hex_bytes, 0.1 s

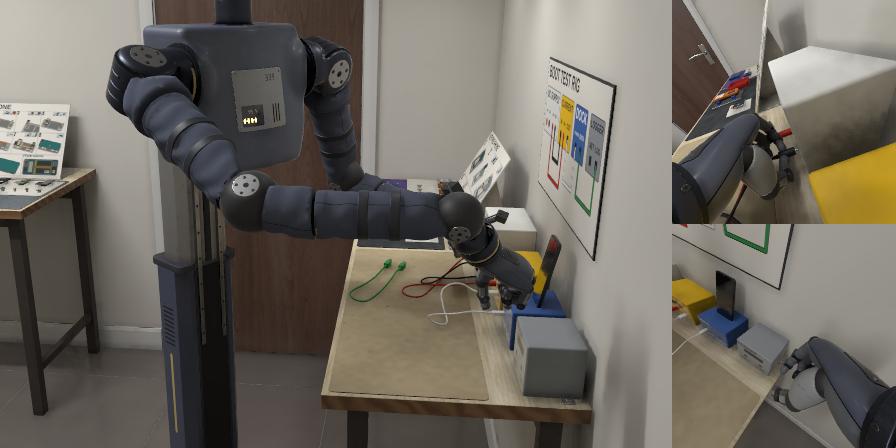R 271 486 1099, -6 93 36, 99 2 12, 11, tips 15 29 124, 15 66 126, 6 43 74, -10 40 66, -22 39 60. L 369 655 1710, 36 92 17, -3 19 -98, 1, tips 16 -35 106, 19 -56 108, 6 -45 62, -10 -43 56, -22 -42 51. Base. Camera 685, 0 30 95, 100 -1 0

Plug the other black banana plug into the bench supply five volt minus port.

800800800800800800E36800800800800800800800800800800800800800800800800800800800800800FFF800800800800800800800800800800800800800800800800800800
